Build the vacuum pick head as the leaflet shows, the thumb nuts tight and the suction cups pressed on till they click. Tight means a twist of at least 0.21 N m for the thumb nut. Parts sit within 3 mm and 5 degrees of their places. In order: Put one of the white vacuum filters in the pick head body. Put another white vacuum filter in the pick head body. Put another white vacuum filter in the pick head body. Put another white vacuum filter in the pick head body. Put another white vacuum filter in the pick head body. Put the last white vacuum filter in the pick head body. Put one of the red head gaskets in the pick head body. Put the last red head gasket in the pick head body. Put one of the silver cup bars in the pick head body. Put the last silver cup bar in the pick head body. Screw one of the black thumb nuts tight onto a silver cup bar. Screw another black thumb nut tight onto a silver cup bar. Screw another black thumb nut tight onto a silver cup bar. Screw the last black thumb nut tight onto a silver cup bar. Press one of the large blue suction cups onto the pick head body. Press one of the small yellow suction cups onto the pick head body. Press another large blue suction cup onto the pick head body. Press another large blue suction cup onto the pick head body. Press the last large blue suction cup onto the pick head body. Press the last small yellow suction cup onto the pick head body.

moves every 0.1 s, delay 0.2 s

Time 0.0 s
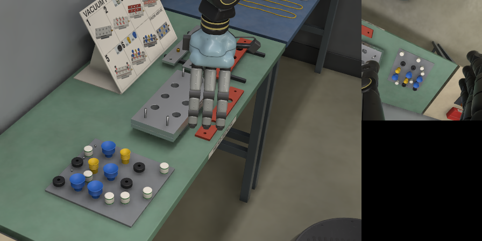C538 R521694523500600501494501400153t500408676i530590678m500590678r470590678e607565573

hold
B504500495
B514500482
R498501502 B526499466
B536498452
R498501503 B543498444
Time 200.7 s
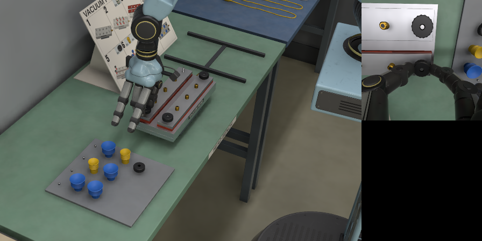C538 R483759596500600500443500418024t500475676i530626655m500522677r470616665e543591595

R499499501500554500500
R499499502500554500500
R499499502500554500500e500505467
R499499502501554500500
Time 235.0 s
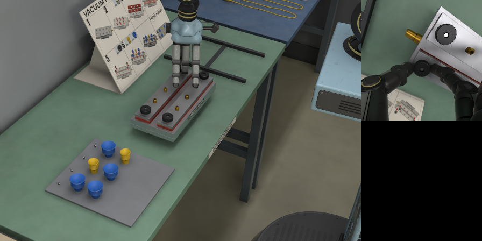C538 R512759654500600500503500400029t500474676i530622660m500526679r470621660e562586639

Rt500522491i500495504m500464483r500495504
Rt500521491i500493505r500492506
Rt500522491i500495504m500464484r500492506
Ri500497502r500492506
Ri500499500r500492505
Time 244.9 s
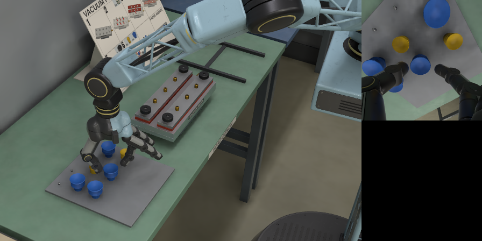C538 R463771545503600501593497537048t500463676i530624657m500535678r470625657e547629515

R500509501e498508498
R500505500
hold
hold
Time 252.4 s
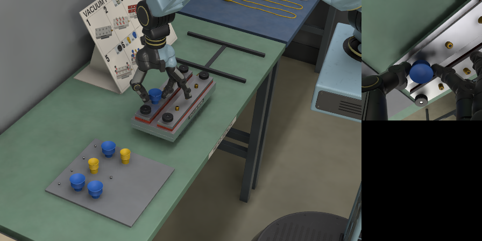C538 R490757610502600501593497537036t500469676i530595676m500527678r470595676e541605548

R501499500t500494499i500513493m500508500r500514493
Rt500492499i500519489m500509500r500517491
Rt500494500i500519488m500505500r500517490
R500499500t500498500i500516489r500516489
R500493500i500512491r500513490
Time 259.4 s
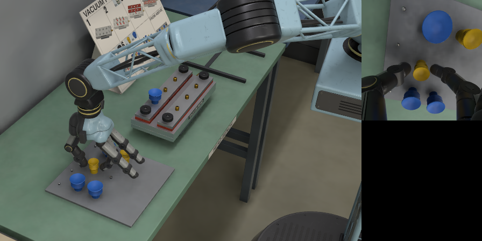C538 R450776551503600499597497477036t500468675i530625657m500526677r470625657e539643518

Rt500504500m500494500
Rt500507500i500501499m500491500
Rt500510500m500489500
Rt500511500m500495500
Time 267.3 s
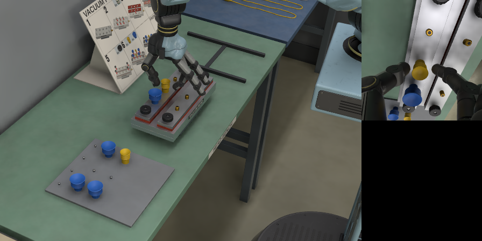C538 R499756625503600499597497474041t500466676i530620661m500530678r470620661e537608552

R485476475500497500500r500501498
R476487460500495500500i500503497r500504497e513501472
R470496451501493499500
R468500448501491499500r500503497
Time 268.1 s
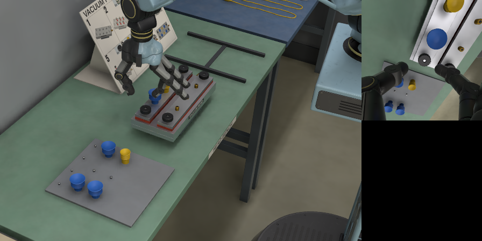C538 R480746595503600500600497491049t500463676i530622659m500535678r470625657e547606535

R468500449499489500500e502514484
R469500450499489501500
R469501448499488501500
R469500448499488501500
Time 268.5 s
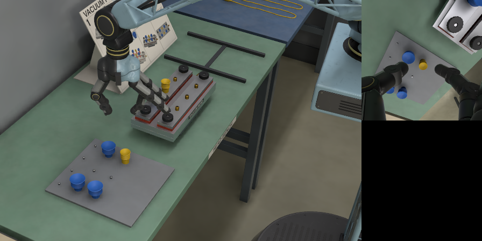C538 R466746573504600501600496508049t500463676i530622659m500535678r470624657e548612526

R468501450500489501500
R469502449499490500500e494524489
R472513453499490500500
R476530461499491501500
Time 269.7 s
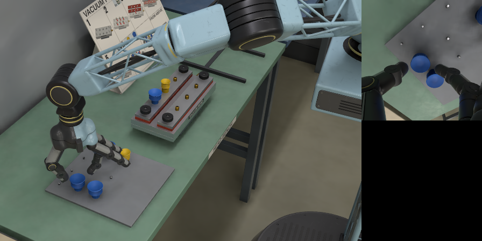C538 R442768534503600501592497540049t500463676i530622659m500535678r470624657e539641519

hold
R500505500
R499511500
R499515500e497512499
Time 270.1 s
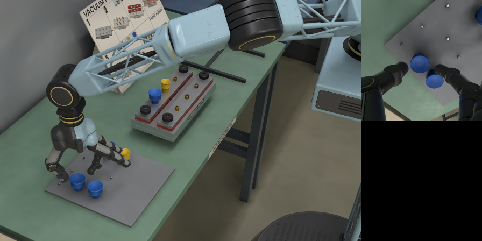C538 R442769534503600502592497540049t500463676i530622659m500535678r470624657e539642519

R500516500e498511499
R501513500e498508500
R500508500e499505500
Re499503500
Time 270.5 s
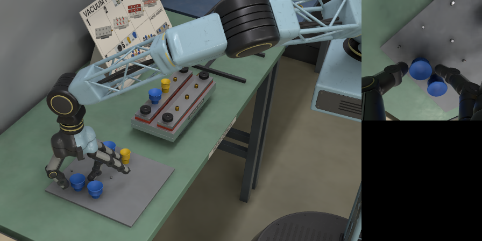C538 R442775534503600502592497540049t500463676i530622659m500535678r470624657e538646518

R500501501
hold
hold
Rt500501500i500503497m500498500
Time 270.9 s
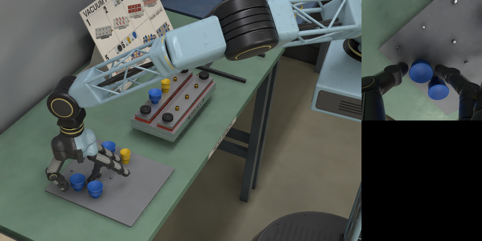C538 R442777534503600501592497540049t500463676i530622659m500535678r470624657e538647519

Rt500505500m500494500
Rt500508500m500491500
Rt500511500i500503497m500489500
Rt500511500m500489500
Rt500499500m500498499
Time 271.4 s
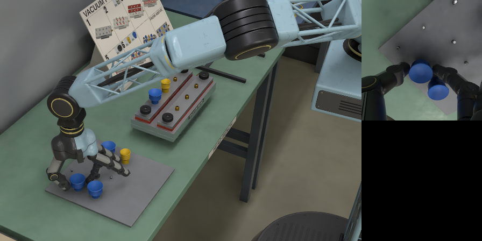C538 R442777534503600501592497540037t500468676i530622660m500528678r470624657e538647519

Rt500502499i500502498m500493497r500498502
Rt500505497i500498501m500488495r500493506
Rt500508497i500494504m500487496r500493506
Ri500493505r500492506
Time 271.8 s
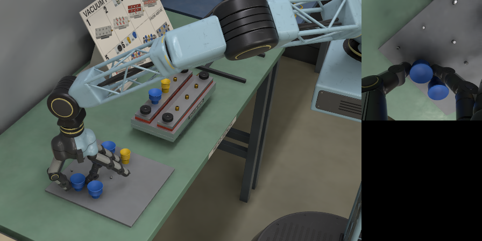C538 R442777534503600501592497540033t500469676i530620661m500525678r470624658e538647519

Rt500509498i500496503r500492506
Ri500499501r500492506
Ri500501500m500489497r500492505
R500499500r500492505
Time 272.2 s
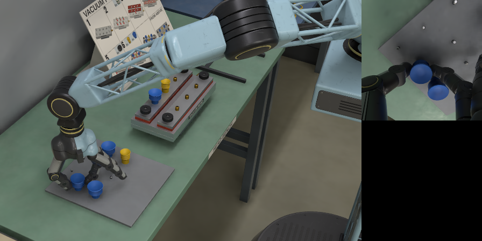C538 R442777534503600501592497540029t500471675i530608670m500524677r470612667e538647519

R500492500r500492505
R500483500i500497502r500492505
R501471500
R501461501500501500500i500496502m500488496r500496502
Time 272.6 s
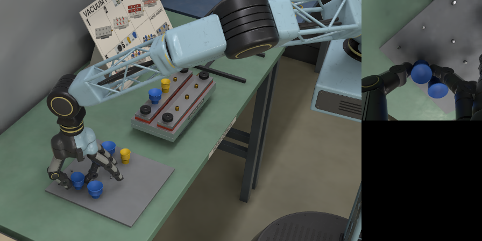C538 R441775534503600502592497540028t500472675i530608670m500523677r470604672e538646519

R503452505500504500500t500507498i500499500e511471499
R507449511500506500500i500499500r500498500e513468499
R515457525500508499500t500508498i500496502r500498501e514465503
R523469540500509499500i500495503m500489497r500497501e512466506
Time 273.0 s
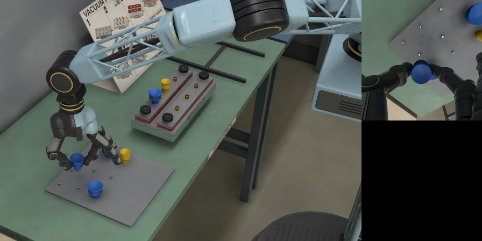C538 R442757535502600501593498536027t500473675i530604672m500523677r470599675e542636518

R527483548500510499500e509471508
R529493550500511499500e506478509
R530499551500511499500
R530500552501512499500
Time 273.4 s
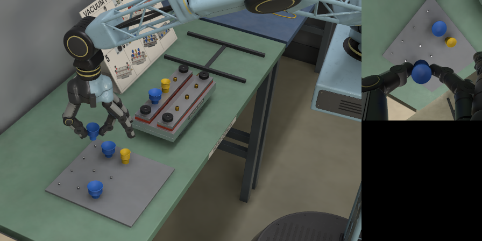C538 R453745552502600500597498522026t500473675i530600675m500523677r470595676e547621521

R531499552501513499500
R530499552501513500500e499487513
R530500551501513500500e498489514
R531500551500513499500e496490516
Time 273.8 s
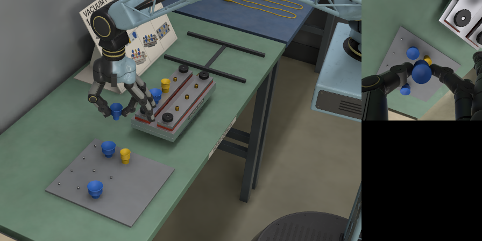C538 R466745575502600500600498504026t500473675i530599675m500523677r470595676e548612526

R530500552500512499500e494492518
R530499552501512499500
R530500551501512499500
R530500551500512500500
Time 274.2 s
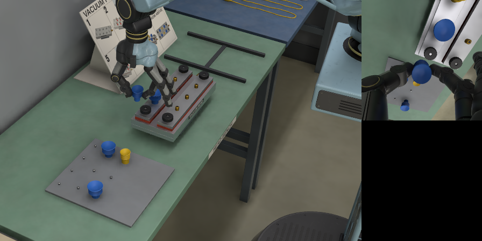C538 R480745597502600499599498485026t500473675i530599675m500522677r470595676e547607534

R530500551500511500500e491495524
R530499551500510499500e490498524
R530500551501509499500e490498527
R529502549501508499500e489498529
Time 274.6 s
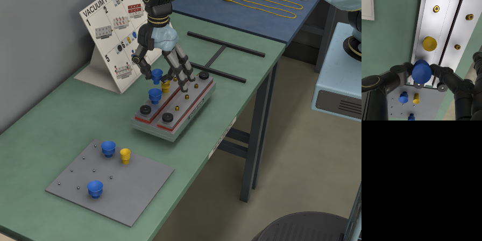C538 R493745620502600498595497468026t500473675i530599675m500522677r470595676e544603545

R524510539500506500500e487504525
R515517526500504500500e486510519
R507519513501503499500
R502515504
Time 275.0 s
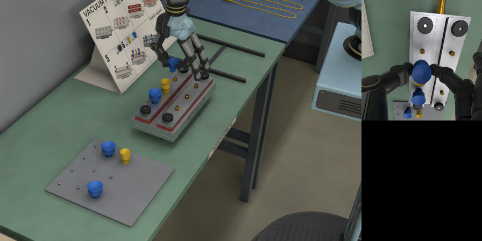C538 R505748638502600498591497458026t500473675i530599675m500522677r470595676e539603557

R501509500
hold
hold
hold
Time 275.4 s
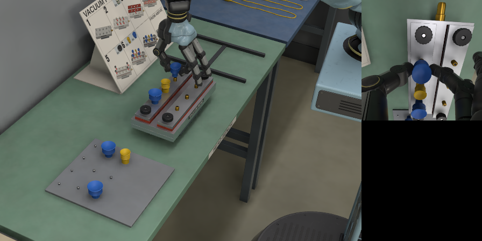C538 R506754640503600499590497456026t500473675i530599675m500522677r470595676e535607560

hold
R501502500
R502504500
R502505499
R500505498
hold
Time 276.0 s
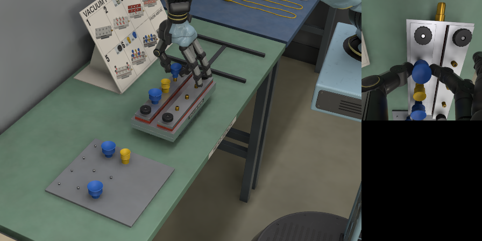C538 R506755640503600499590497456026t500473675i530599675m500522677r470595676e534608561

R500501500
hold
hold
R500501500t500509497i500501499m500486495r500501499
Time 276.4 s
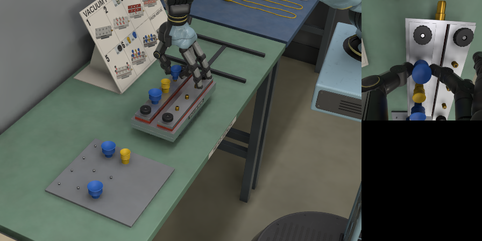C538 R506756640503600499590497456026t500474675i530599675m500522677r470595676e534608561

Rt500516494i500502498m500475490r500503498
R500502500t500521491i500501499m500468485r500502499
R500503500t500521492i500497501r500500501
R500504500t500522492i500495502m500468485
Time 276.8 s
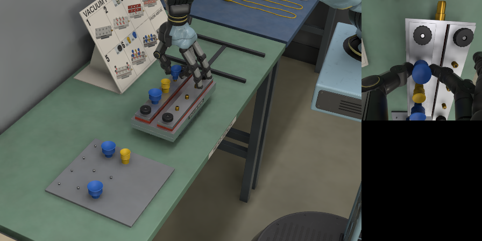C538 R506756640503600499590497456024t500474675i530600674m500521677r470596675e534608561

R500505501m500467485r500498501
R500507501i500497501
R501507500
R501505500
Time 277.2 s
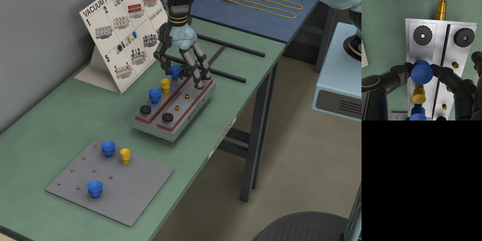C538 R506757640503600499590497456025t500474675i530596675m500522677r470596676e533610561

R501505500
R501505500
R501500500
hold
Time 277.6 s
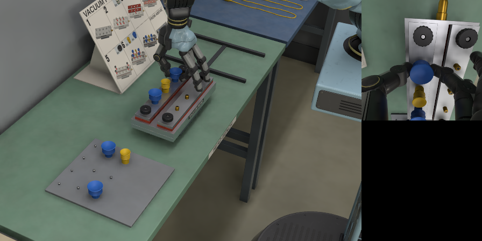C538 R506758640503600499590497456026t500473675i530595676m500523677r470595676e533610562

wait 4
R501500500t500513496m500481494
Rt500501500m500499500
R501499500t500500499m500499500
Rt500501500m500499500
Rt500501499m500500499
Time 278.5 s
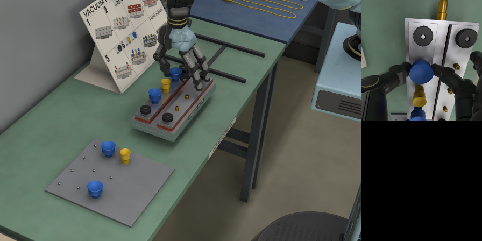C538 R506758640503600499590497456032t500470676i530595676m500525678r470595676e533610562

Rt500501499
Rt500497499i500502499m500504499r500502499
Rt500493500i500514493m500510500r500515492
Rt500492500i500517491r500517491
Rt500495500i500520488m500506500r500516490
R500498500t500499500i500517488m500501500r500515489
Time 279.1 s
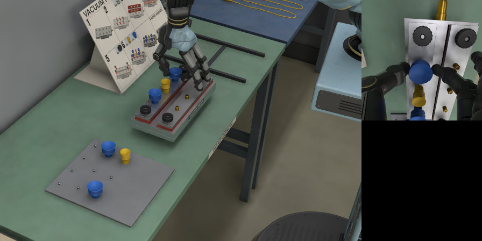C538 R506758640503600499590497456041t500466676i530599674m500530678r470599674e533609561

R500492500t500501500i500512491r500512490
R500485499i500507494r500509493
R497476495500499501500
R494472487t500501500
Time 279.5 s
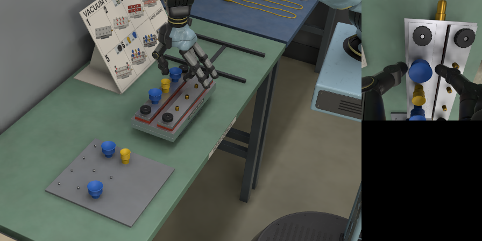C538 R506757640503600499590497456051t500461676i530621660m500535678r470620661e534608561

R487479470500499500500i500503497e515492475
R480490455500498499500e514499466
R476498448500497499500e513503465
R477500448500496500500r500500499e512505467
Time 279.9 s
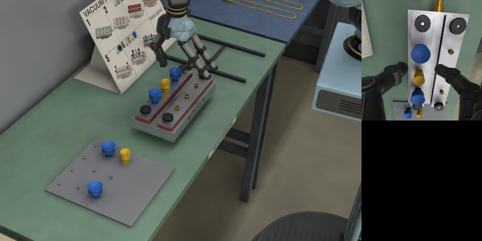C538 R503746633502600499590498457050t500462676i530622660m500535678r470624657e540602555

R477500449500496500500e512505469
R477500448499496500500r500501499e512505472
R477501448499495500500r500503497e511506474
R477500449499495500500r500503497e511507475
